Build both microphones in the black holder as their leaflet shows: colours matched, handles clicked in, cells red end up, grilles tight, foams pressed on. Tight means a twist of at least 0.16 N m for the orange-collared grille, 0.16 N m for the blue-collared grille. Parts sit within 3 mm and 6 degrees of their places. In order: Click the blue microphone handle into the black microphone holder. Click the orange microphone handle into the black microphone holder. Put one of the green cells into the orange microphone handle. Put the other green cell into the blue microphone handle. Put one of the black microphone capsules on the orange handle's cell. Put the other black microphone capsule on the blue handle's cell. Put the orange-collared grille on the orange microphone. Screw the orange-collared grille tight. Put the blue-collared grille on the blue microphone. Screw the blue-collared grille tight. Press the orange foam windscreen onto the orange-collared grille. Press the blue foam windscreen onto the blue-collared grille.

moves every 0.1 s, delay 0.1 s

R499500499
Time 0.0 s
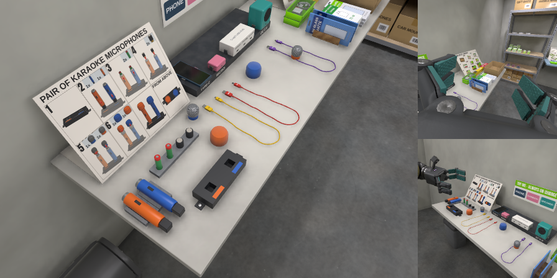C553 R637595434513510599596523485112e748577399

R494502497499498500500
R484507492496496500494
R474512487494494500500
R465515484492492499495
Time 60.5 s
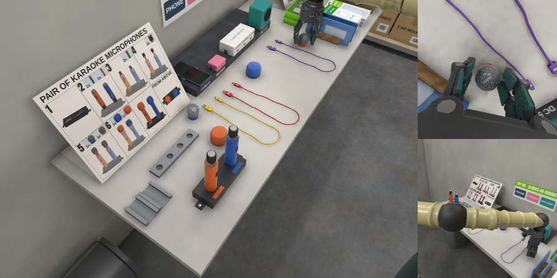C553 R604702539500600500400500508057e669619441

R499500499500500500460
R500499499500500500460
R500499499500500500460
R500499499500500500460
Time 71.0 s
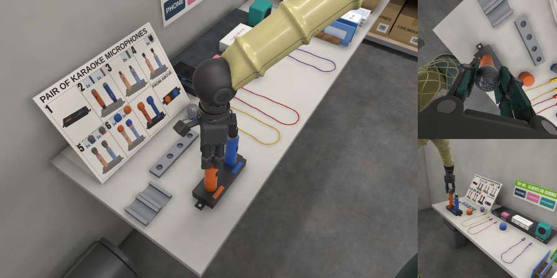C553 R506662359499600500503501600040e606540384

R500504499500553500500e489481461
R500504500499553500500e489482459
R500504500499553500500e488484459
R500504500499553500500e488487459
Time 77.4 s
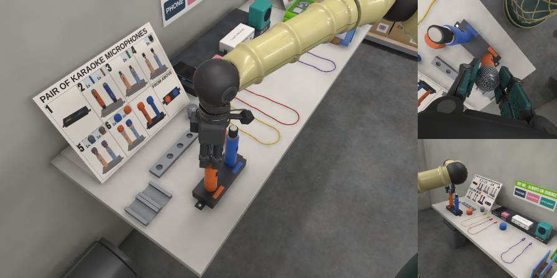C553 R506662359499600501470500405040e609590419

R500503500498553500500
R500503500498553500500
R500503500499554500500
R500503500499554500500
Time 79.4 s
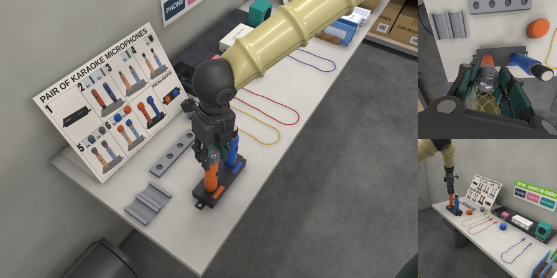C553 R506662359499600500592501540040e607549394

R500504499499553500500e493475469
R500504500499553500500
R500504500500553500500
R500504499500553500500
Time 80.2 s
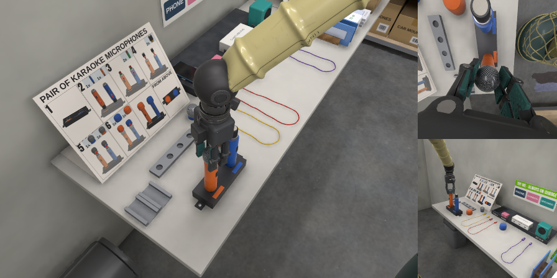C553 R506662359498600499549500413040e603533370

R500504500500519500500e491490470
hold
R500504500500501500500
hold
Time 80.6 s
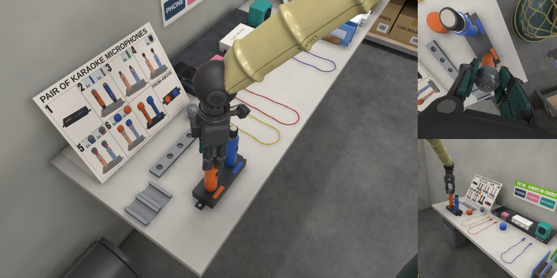C553 R506662359499600500517500401040e600528359

hold
R500502499500499500514
R500500499500496500500
R499500499500478500500
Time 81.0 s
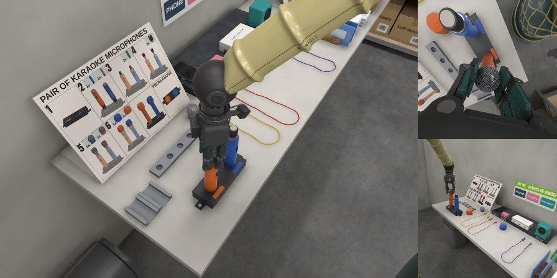C553 R506663359499600500517500401042e600528359

R500499499501458500500
R501500501501449500500
R500500501501448500500
R499500500501448500500
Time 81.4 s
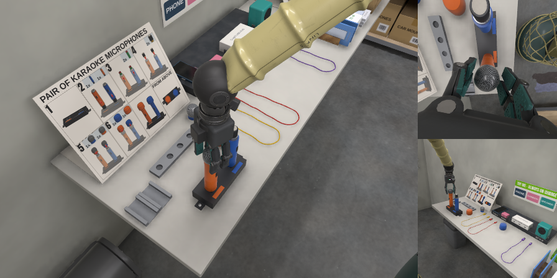C553 R506662359499600500571501430054e604535375

R500500499501448500500e507521534
R500500500501448500500
R500500500501448500500
R500500500501448499500
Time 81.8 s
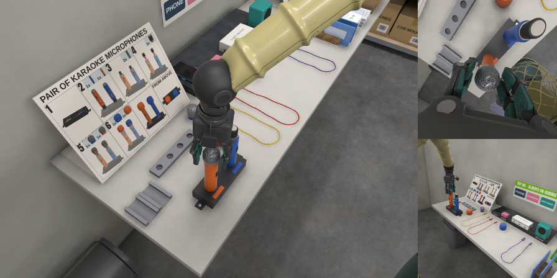C553 R506662359499600500600501501054e607545389

R500500500501448499500
R500500500501448500500
R500500500501448500500
R500500499500448500500e502523519
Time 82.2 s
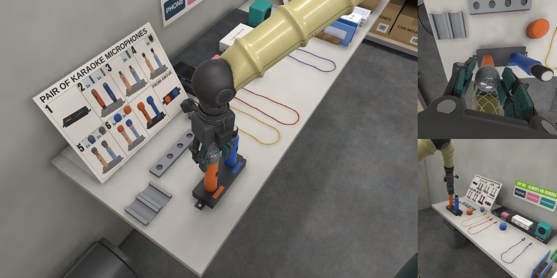C553 R506662359499600500576500565054e608553398

R500500499500448500500
R500500500501448500500
R500501500501448500500
R500501500501448500500
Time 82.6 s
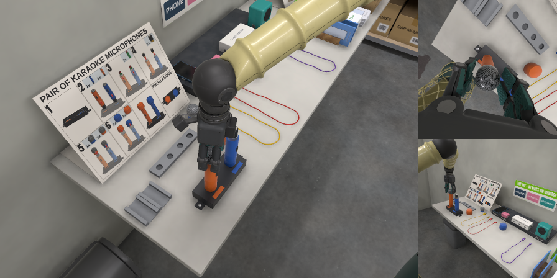C553 R506662359499600500496500600054e609566408

R500500500501448500500
R500499499501448500500
R500500499501448500500
R500501500501448500500
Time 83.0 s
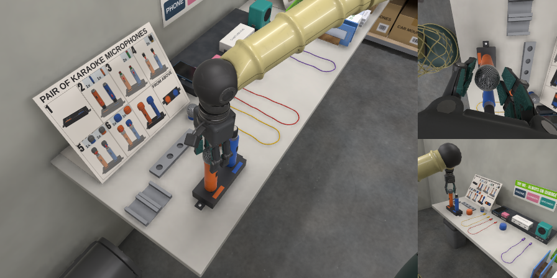C553 R506662359499600500433499575054e610573412

R500500500501448500500
R500500500501448500500
R500500500501447500500
R500500499501447500500
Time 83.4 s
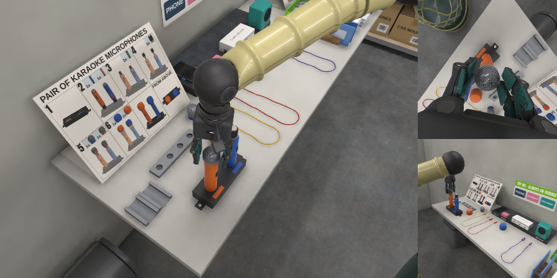C553 R506662359499600500400499506054e610581416

R500500499501448500500
R500500499501448500500
R500500500502447500500
R500500500502448500500
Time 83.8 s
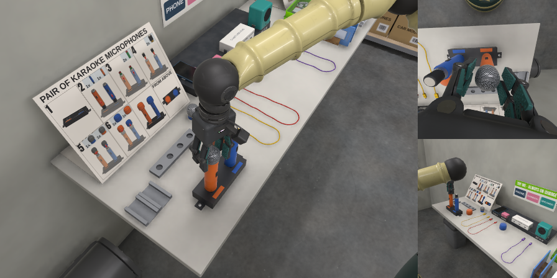C553 R506662359499600500434499425054e610589419

R500500500501448500500
R500500499501447500500
R500500500501451500500
R500500500501470500500
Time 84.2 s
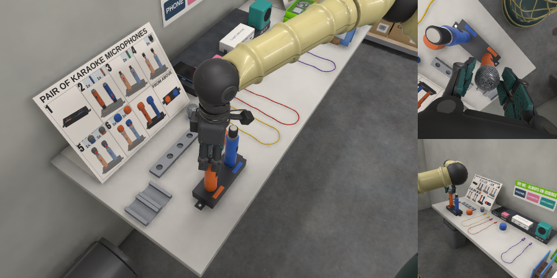C553 R506662359499600500506500400054e609594421

R500500500500490500500
hold
hold
R500500500500500500460
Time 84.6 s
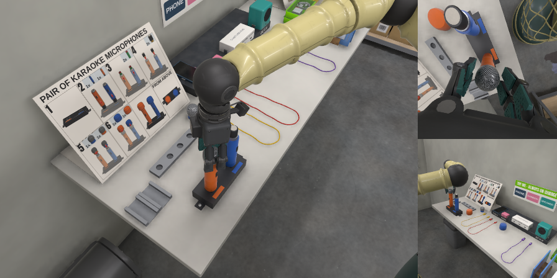C553 R506662359499600500524500403054e610595421

R500500500500500500460
R500500499500500500460
R500500500501500500460
R500500500500504500500
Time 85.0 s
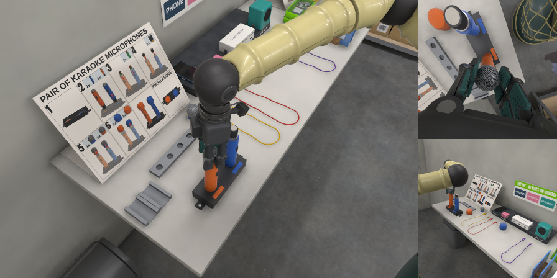C553 R506662359499600500524500403040e609595421

R500501500500522500500
R500502500500540500500
R500503500499549500500e500493498
R500503500499551500500
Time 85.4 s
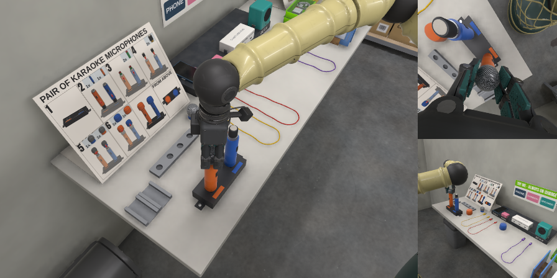C553 R506662359499600500493500400040e609592420

R500503500498551500500
R500504500498552500500
R500503500498553500500
R500503500499553500500
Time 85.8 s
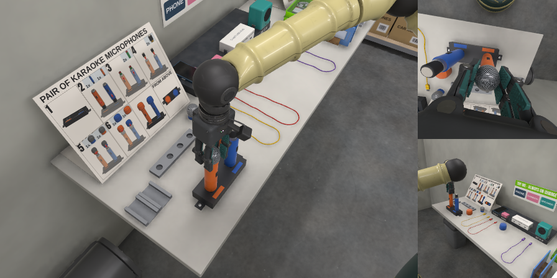C553 R506662359499600500425499434040e609587419

R500503500499553500500
R500503500499553500500
R500503500499553500500
R500504500499553500500
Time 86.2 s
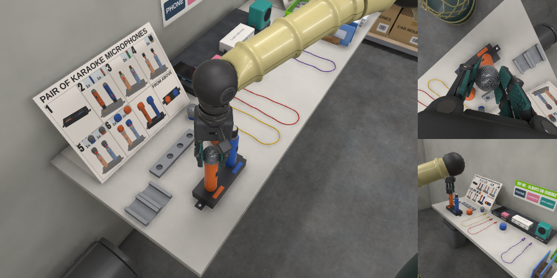C553 R506662359499600500402499517040e609578415

R500504500499553500500
R500504500499553500500
R500504500499553500500
R500504500499553500500
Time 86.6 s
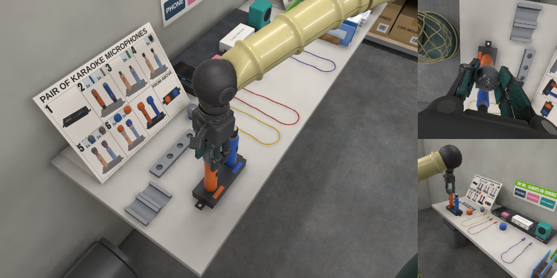C553 R506662359499600500436500577040e609573412

R500504499499553500500
R500504499499554500500
R500504500499553500500
R500504499499552500500
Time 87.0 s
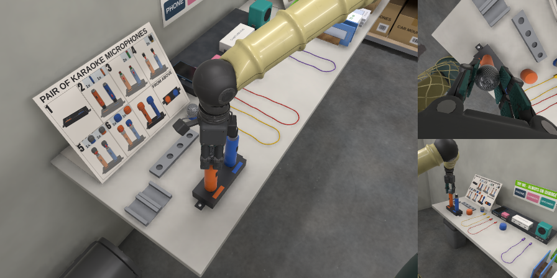C553 R506662359499600500521500598040e609561405

R500504499499553500500
R500504499499553500500
R500504499499553500500
R500504499499553500500
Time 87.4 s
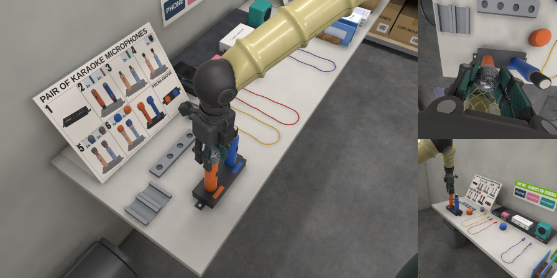C553 R506663359499600500584501554040e608551396

R500504499499553500500
R500504499499553500500
R500504499499553500500e492477467
R500504499499553500500e491477464
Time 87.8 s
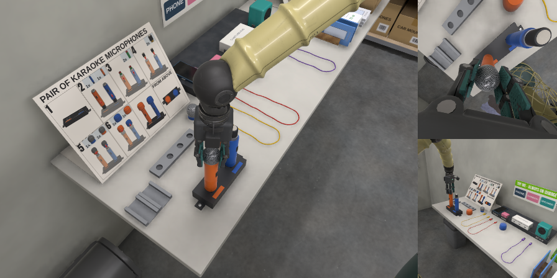C553 R506663359499600500599501487040e606543387

R500504499499553500500e490478463
R500504499499551500500e489481463
R500504499499535500500
R500504500500515499500
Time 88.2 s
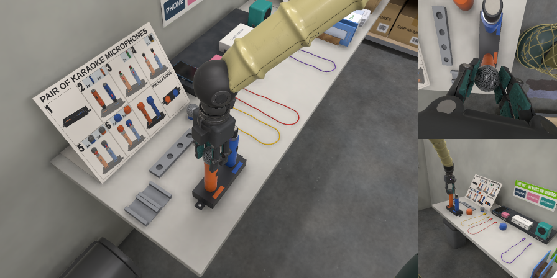C553 R506663359498600500555501417040e603533370

hold
R500503500500501500500
hold
hold
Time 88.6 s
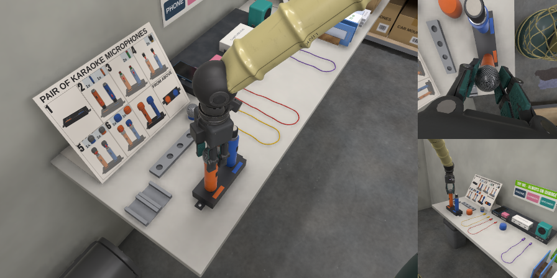C553 R506663359499600500550501413040e602533369

R500503499500507500500
R500503499500515500500
R500503499500513500500
R500503499500506500500
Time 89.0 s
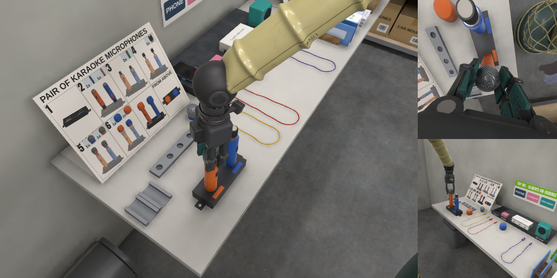C553 R506663359499600500538500408040e602532367

hold
hold
R500502499500501500516
R500501499
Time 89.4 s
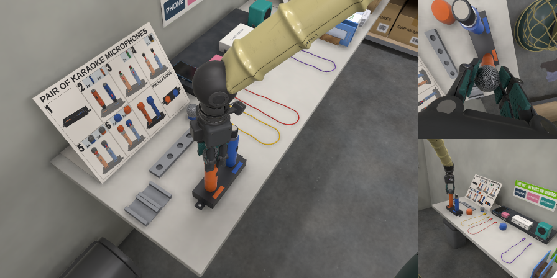C553 R506663359499600500536500407040e601531366

R500500500
hold
hold
hold
hold
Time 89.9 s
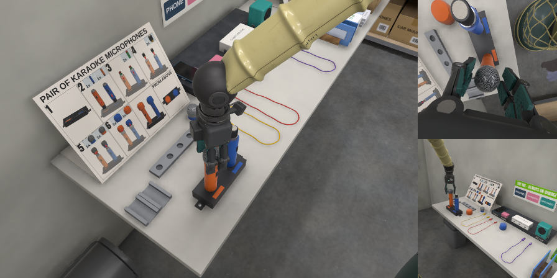C553 R506663359499600500535500406056e601531366

hold
R500490500500496500500
R500480500500491500503
R499473504500487500500
R498474510500485500506
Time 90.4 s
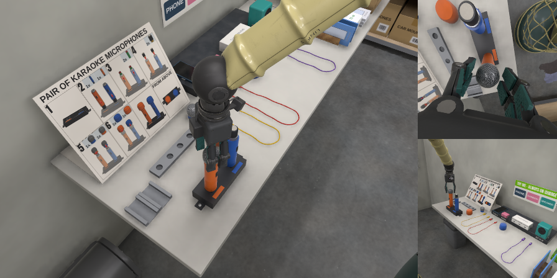C553 R506657359499600500544500410059e605530369

R496483522500483499500
R494492532500481499500
R492498538500481500500
R492500540500482500500
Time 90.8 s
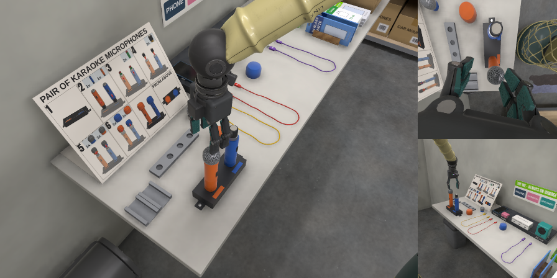C553 R504651370500600500566500425064e609535380

R493500540501482500500
R492500539501481500503
R492500539500481500503
R492500540500481500503
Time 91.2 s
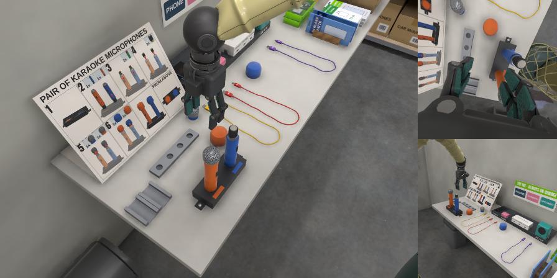C553 R501651385500600499583500444064e610542390

R492501540501482500500
R492502538501482500500
R492503537501481500500
R493505537501481501500
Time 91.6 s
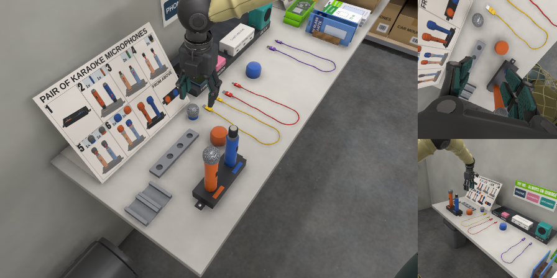C553 R497651403500600499595499469067e610553399

R494508534501482501500
R494510532501482500500
R494514530501481500500
R494519527501481500500
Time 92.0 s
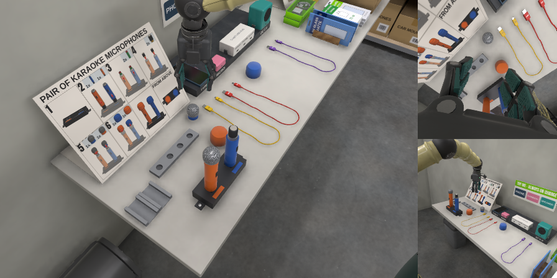C553 R494654418500600499600500497067e609563406

R495526523501482500500
R496530520500482500500
R496534517500481500500
R497537515501482501500
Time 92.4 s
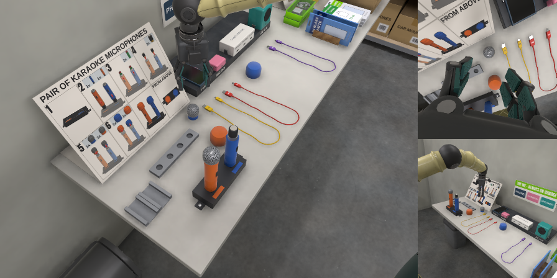C553 R492667430501600499596500529067e605578412

R498539512501485501500
R498537508501490500500
R499531503501495500500
R500522500
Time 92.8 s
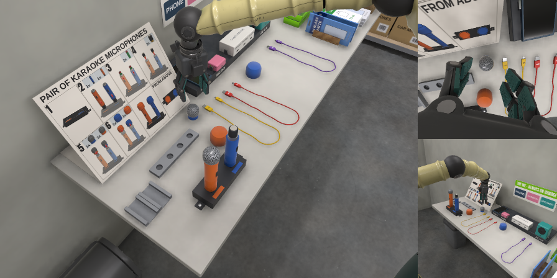C553 R491683434501600500588500547067e603589415

R500510500
hold
hold
hold
hold
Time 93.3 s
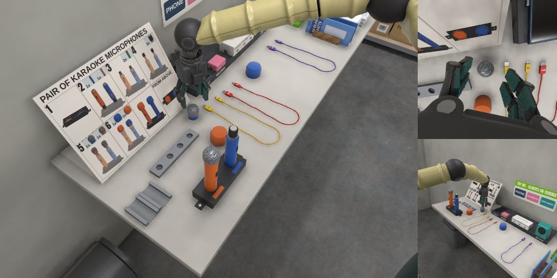C553 R491687434500600500588500548067e603590415

R500509497499499500489e498502499
R500518495
R499526497
R499527500
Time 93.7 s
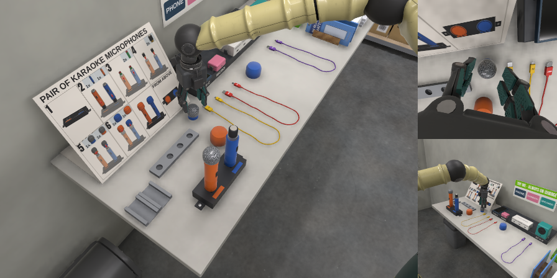C553 R491693433500600499587500549056e602591415

R501523500
R501516499
R500507500
hold
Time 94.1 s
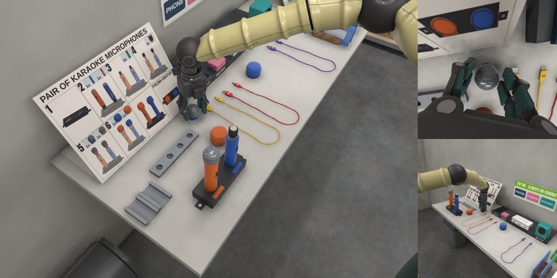C553 R491701433500600499587500549056e600597415

hold
R500500499500500501460
R500500499500500501460
R500500500500500500460
